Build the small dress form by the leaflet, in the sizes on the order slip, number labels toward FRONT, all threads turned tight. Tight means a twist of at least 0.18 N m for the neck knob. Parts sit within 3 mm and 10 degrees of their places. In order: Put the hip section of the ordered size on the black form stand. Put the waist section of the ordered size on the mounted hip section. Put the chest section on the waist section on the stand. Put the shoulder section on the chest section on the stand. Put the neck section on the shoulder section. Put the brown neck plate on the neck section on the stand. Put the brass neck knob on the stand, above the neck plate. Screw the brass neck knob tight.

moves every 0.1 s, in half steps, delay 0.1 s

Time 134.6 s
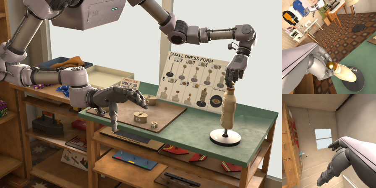C522 R490620506541532415575435512096t515488623i526605624m505606625r484606622l460602603e375606573 L604648655501600499561501579019t514471624i522435625m505438624r488457556l472460551e543597685

Lt501495499i500502500m500501500
Lt500501500i500499500m500499500
hold
Li500499500
Lt501500500i500499500m500499500
Lt501502500i500497500m500497500
Lt501503500i500496500m500496500
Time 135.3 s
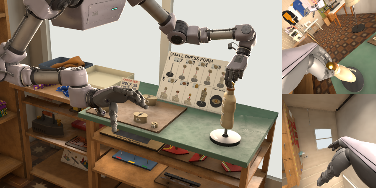C522 R490620506541532415575435512096t515488623i526605624m505606625r484606622l460602603e375606573 L604648655500600499561501580023t514473624i522434625m505436625r488457556l472460551e543597685

Lt500503500i500498500m500496500
Lr500501501l500500501
L500500500500498500500t500501500m500498500r500502505l500501504
L500500500500478500500i500499500m500498500r500501505l501503505
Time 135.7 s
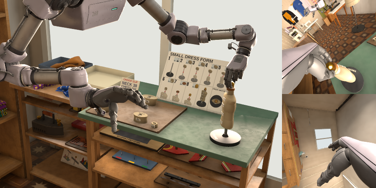C522 R490620506541532415575435512096t515488623i526605624m505606625r484606622l460602603e375606573 L604648655500600499561501580030t514476624i522431625m505432625r488457556l472460551e543597685

L500500503500454500500r500501505l501502506
L498500504500422500500r500501505l500502505
L500500503500398500500r500501505
L498500501500382500500
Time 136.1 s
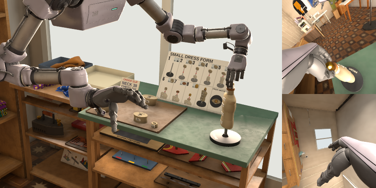C522 R490620506541532415575435512096t515488623i526605624m505606625r484606622l460602603e375606573 L604649656500600500534500594031t515477624i523430625m505430625r489459562l473462557e537597695

L497500500499378498500l500500501
L497500497497382497500
L497498497497384497500
L499498496497386497500
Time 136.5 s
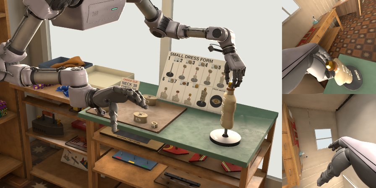C522 R490620506541532415575435512096t515488623i526605624m505606625r484606622l460602603e375606573 L604649656499600501453498588032t515477624i523430625m505430625r489460566l473463559e521596713

L499498496499380498500
L500500497499378498500
L502500499500380497500
L500500500503378497500
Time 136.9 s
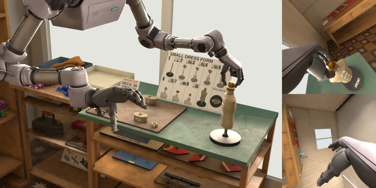C522 R490620506541532415575435512096t515488623i526605624m505606625r484606622l460602603e375606573 L603649656499600499403499526032t515477624i523430625m505430625r489460566l473463559e509609702

L499500498503378500500
L500498497503380500500
L500498497503382500500
L499498496503398500500
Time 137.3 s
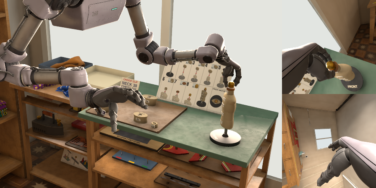C522 R490620506541532415575435512096t515488623i526605624m505606625r484606622l460602603e375606573 L603649656500600499417499445032t515477624i523430625m505430625r489460566l473463559e509619674

L500498497503422500500t500499500
L500500500503454500500t500495500i500503500m500504500
Li499507500m500507500
L498500501501496502500t500495500i499509500
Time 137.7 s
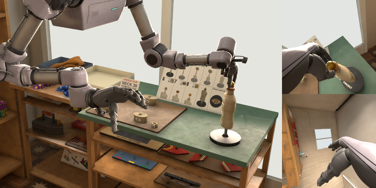C522 R490620506541532415575435512096t515488623i526605624m505606625r484606622l460602603e375606573 L603648655501600500460500408030t515475624i523430625m505431625r489460566l473463559e517617660

Lt500496500i500499500m500504500
L500500500t500499500i500501500m500499500
Lt501492498i500504499m500502499r500500499l500500499
Lt502488496i499508498m500505498r500500497l500500497
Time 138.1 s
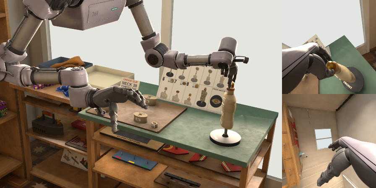C522 R490620506541532415575435512096t515488623i526605624m505606625r484606622l460602603e375606573 L603648655500600500461500408023t514473625i522433625m505436625r489460566l473463559e518617659

L500500500500502500500t501493498i500506499m500503499
L500500500500520500500t501492498m500503499r500500497
L500500500500544500500t501490498i499507498m500503499r500500497l500500498
L500500500500574500500t501489497l500500498
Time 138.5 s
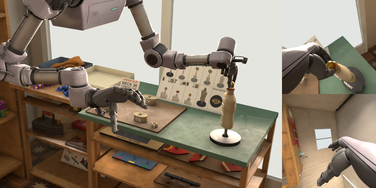C522 R490620506541532415575435512096t515488623i526605624m505606625r484606622l460602603e375606573 L603649655500600501453500412020t515471624i522434626m505437625r489459562l473463557e517617660

L501500502500600500500t501489497i499508498m500504499r500500497l500500498
L501500502499614498500r500499497l500500498
L500500500499620498500t501489497i499509498l500499498
L500500500498620501500t502487496i499510497m500505498r500499497l500499498
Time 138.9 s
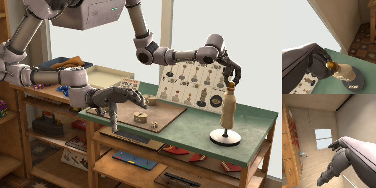C522 R490620506541532415575435512096t515488623i526605624m505606625r484606622l460602603e375606573 L603649656500600501407501464019t515470624i522434626m505438625r488459559l473463554e508619676

L500500497498618501500t502486496i499511497m500506498r500499498l500499498
L499500498498618501500t502485496
L497500497497620503500r500499499l500499499
L497502497497616503500m500507497
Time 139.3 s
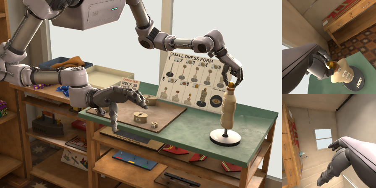C522 R490620506542532415575435512096t515488623i526605624m505606625r484606622l460602603e375606573 L604649656501600502411500547018t514469624i522434626m505437625r488458556l473461552e510608704

L497502500497614503500
L496502498497612503500
L496500498498618504500
L496500498498618504500
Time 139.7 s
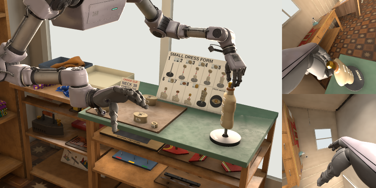C522 R490620506541532415575435512096t515488623i526605624m505606625r484606622l460602603e375606573 L604649656502600501474500596018t514469624i522434626m505438625r488457556l472461551e523596712

L496502498500618503500
L494500500500606503500l500499499
L493500501501580504500
L493500501502550506500
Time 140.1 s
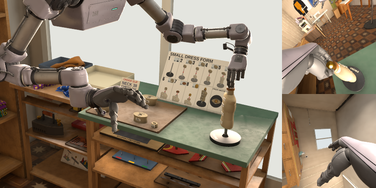C522 R490620506541532415575435512096t515488623i526605624m505606625r484606622l460602603e375606573 L604649655502600498548501588018t514470624i522435626m505438625r488457556l472460551e538597693

hold
L494500502503504503500
L494500502
Lt504485495i499508497m500505498
Lt502493498i500504499m500502499
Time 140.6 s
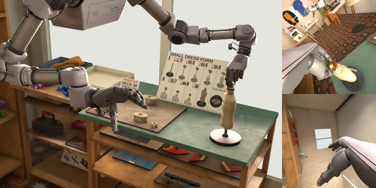C522 R490620506541532415575435512096t515488623i526605624m505606625r484606622l460602603e375606573 L604649655501600499560501580019t514471624i522436625m505438624r488457556l472460551e543597685

Lt499500500i500499500m500499500
Lt500501500
Li500499500m500499500
Lt501500500i500499500m500499500
Lt501501500i500497500m500498500
Lt501504500i501495500m500494500r500501502l500501501
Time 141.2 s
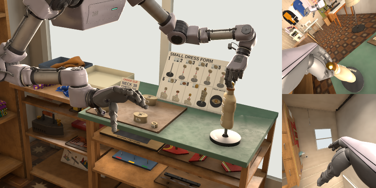C522 R490620506541532415575435512096t515488623i526605624m505606625r484606622l460602603e375606573 L604648655500600499560501580023t513473624i522434625m505436625r488457556l472460551e543597685

Lt502504500m500493500r500501505l500501504
Lm500495500r500503506l501503505
Lt501501500r500502506l501502506
L500500500500484500500r500501505l500501505
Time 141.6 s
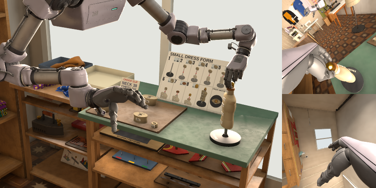C522 R490620506541532415575435512096t515488623i526605624m505606625r484606622l460602603e375606573 L604649656500600499560501580033t514477624i523430625m505429625r488459560l473461554e543597685

L500500500500460500500r500500504
L500502503500428500500l500500502
L500500503500400500500
L497500503500386500500t500499500
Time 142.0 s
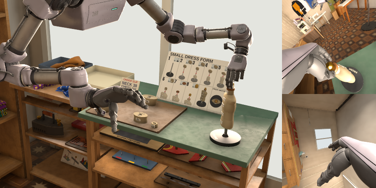C522 R490620506541532415575435512096t515488623i526605624m505606625r484606622l460602603e375606573 L604649656500600500537500593033t515477624i523429625m505429625r489460565l473462559e538597694

L497500500499382498500
L499500498497382497500
L497498497497386497500
L499498496497386497500
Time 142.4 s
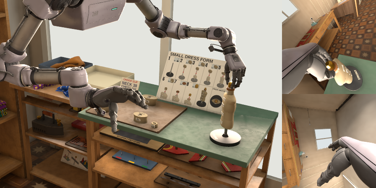C522 R490620506541532415575435512096t515488623i526605624m505606625r484606622l460602603e375606573 L604649656499600501457499590032t515477624i523429625m505429625r489460566l473463559e522596713

L499498496499382498500
L500500497500380497500
L500498497500378497500
L499500498502378499500
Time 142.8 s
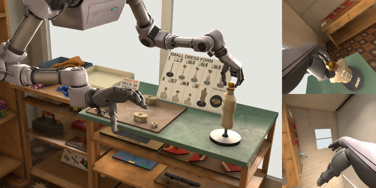C522 R490620506541532415575435512096t515488623i526605624m505606625r484606622l460602603e375606573 L603649656499600500405500530032t515476624i523429625m505429625r489460566l473463559e509609704

L500500500503380500500
L502500499503380500500
L500498497503378500500
L500498497503394500500
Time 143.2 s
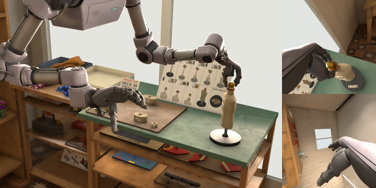C522 R490620506541532415575435512096t515488623i526605624m505606625r484606622l460602603e375606573 L603649656500600499414499448032t515476624i523429625m505429625r489460566l473463559e509619675

L500498497503418500500
L499498498503448500500t500496500i500504500m500503500
Lt500495500i499507500m500506500
L500500500t500495500i500505500m500510501
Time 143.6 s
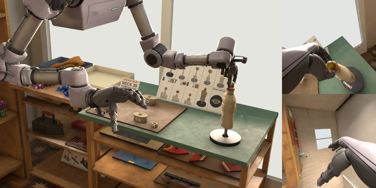C522 R490620506541532415575435512096t515488623i526605624m505606625r484606622l460602603e375606573 L603649655500600500459500409031t515476624i523430625m505430625r489460566l473463559e517617660

L500502503501500502500t500495500i500501500m500504501
Lt500501500i500499500m500504500
Lt501495499i500504499m500501499
L500500500t501489497i499508498m500504498r500500498l500499498
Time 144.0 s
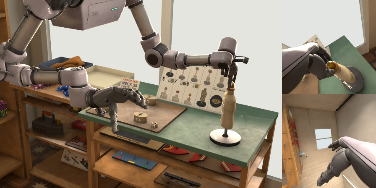C522 R490620506541532415575435512096t515488623i526605624m505606625r484606622l460602603e375606573 L603649655500600500461500408023t515473625i522432626m505437626r489460566l473463559e518617659

Lt501487497i499509498m500504498r500500497l500500497
L500500500500514500500m500504498
L500500500500538500500t501488497m500504498r500500497l500500498
L500500500500568500500i499509498r500500497l500500498
L500500500500596500500l500500498
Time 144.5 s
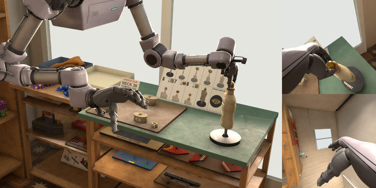C522 R490620506541532415575435512096t515488623i526605624m505606625r484606622l460602603e375606573 L603649656500600501450500413020t515471624i522434626m505438625r489460563l473463556e516618661

L501500502499614498500r500500497l500500498
L500500500499620498500
L500500500498618501500t502487496m500505498r500499497l500499498
L499500498498620501500t502485496i499510497m500506498l500499498
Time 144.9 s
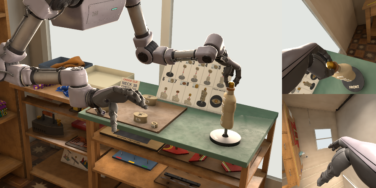C522 R490620506541532415575435512096t515488623i526605624m505606625r484606622l460602603e375606573 L603649656500600501405501470020t514471624i522434626m505438625r489460559l473462554e507618682

L499500498498620501500t502484495i499511497m500507498r500499498
L499500498496620501500r500499499l500499499
L499500498497616503500m500508497r500499499l500499499
L497500500497616503500i499512497r500498499
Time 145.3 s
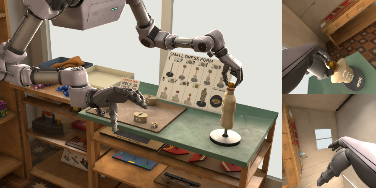C522 R490620506542532415575435512096t515488623i526605624m505606625r484606622l460602603e375606573 L604649656501600501414500552019t514470624i522433626m505437625r488459557l473461552e512605708

L496502498497614503500
L496500498498618504500
L496500498500618503500
L496502498500620503500
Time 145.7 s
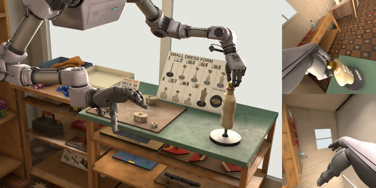C522 R490620506541532415575435512096t515488623i526605624m505606625r484606622l460602603e375606573 L604649656501600500480500598019t514470624i522434626m505437625r488457556l472461551e526596710

L494500500500608503500t504484495m500507497l500499500
L494500500501586504500
L493500501501556504500
L493500501503526503500
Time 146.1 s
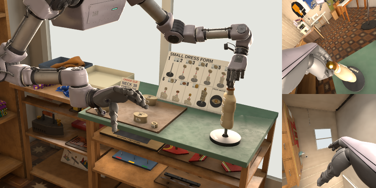C522 R490620506541532415575435512096t515488623i526605624m505606625r484606622l460602603e375606573 L604649655501600498551501586019t514471624i522435626m505438625r488457556l472460551e541597689

L494500502503508503500
hold
hold
hold
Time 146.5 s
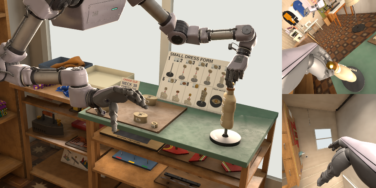C522 R490620506541532415575435512096t515488623i526605624m505606625r484606622l460602603e375606573 L604649655501600498561501579020t514471624i522435626m505438625r488457556l472460551e543597685

Lt502491498i500505499m500503499
Lt500501500i500501500m500501500
Li500499500m500499500
hold
Lt501499500i500498500m500499500
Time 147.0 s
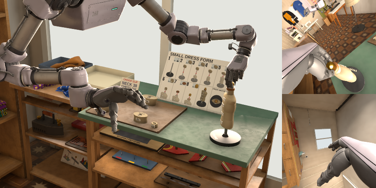C522 R490620506541532415575435512096t515488623i526605624m505606625r484606622l460602603e375606573 L604649655500600499561501579023t514474624i522435626m505437625r488457556l472460551e543597685

Lt501500500i500498500m500499500
Lt501504500i501495500m500495500
Lt501505500m500493500r500502504l500502504
Lt501503500r500501505l501502505
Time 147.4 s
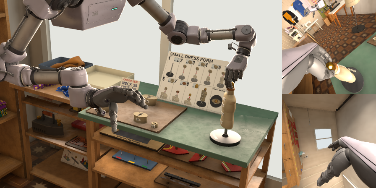C522 R490620506541532415575435512096t515488623i526605624m505606625r484606622l460602603e375606573 L604649656500600499561501580028t515476624i522431626m505433625r488457556l472460551e543597685

Lt501500500m500497500r500501505l501502506
L500500500500488500500t500499500r500501506l500501504
L500500500500464500500l500501503
L500500503502434499500i500501500r500501504l500500502
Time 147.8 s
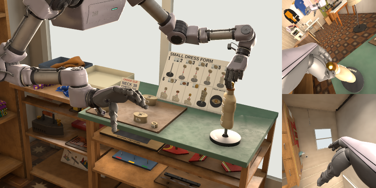C522 R490620506541532415575435512096t515488623i526605624m505606625r484606622l460602603e375606573 L604649655500600499556501583033t515477624i523429626m505429625r489459563l473462558e542597686

L500500503502406499500r500501502
L498500501500388500500
L497500500497380500500
L496500498496382498500
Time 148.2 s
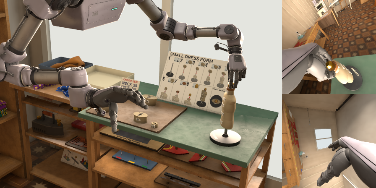C522 R490620506541532415575435512096t515488623i526605624m505606625r484606622l460602603e375606573 L604649656500600502491498600033t515477625i523430626m505429625r489460566l473462559e531597704

L497500497497384497500
L497500497497386497500
L499498496497382497500
L500498497500382497500
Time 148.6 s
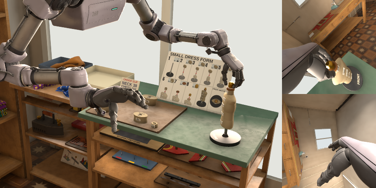C522 R490620506541532415575435512096t515488623i526605624m505606625r484606622l460602603e375606573 L603649656499600500421500562033t515477625i523430626m505429625r489460566l473462559e516600712

L500498497502378499500
L499500498502378499500
L500500500502380499500
L502500499502378499500
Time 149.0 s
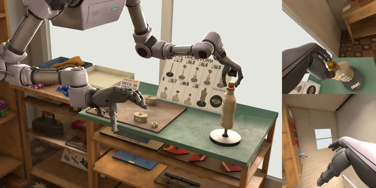C522 R490620506541532415575435512096t515488623i526605624m505606625r484606622l460602603e375606573 L603649656500600499402500482033t515477625i523430626m505429625r489460566l473462559e507615691

L500500497503378500500
L499500496503390500500
L500498497503412500500
L499498498503442500500t500496500i500505500m500503500
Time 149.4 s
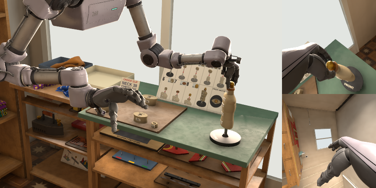C522 R490620506541532415575435512096t515488623i526605624m505606625r484606622l460602603e375606573 L603649655501600499445500417033t515477625i523430626m505429625r489460566l473462559e513619665

L499498498501472502500t500494500i499507500m500507500
L499500498501492502500i499507500m500510500
Lt500495500i500502499m500505500
Lt500498500m500504500
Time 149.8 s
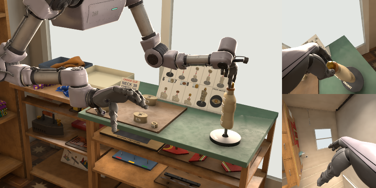C522 R490620506541532415575435512096t515488623i526605624m505606625r484606622l460602603e375606573 L603649655500600500461500408022t515472625i522434626m505437625r489460566l473462559e518617659

Lt500494498i499507498m500501499
L500500500t501489497i499511498m500504498r500500497l500500497
Lt501489497
L500500500500510500500t501489497i499511497m500505498r500500497
L500500500500532500500m500504498r500500497l500500498
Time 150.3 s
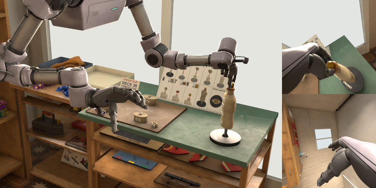C522 R490620506541532415575435512096t515488623i526605624m505606625r484606622l460602603e375606573 L603649655500600500461500408019t515471624i522434626m505438625r489460564l473462557e518617659

L500500500500562500500l500500498
L500500500500592500500m500503499r500500497l500500498
L498500501500610500500
L498500501500616500500t502487496i499511497m500504498r500499497l500499498
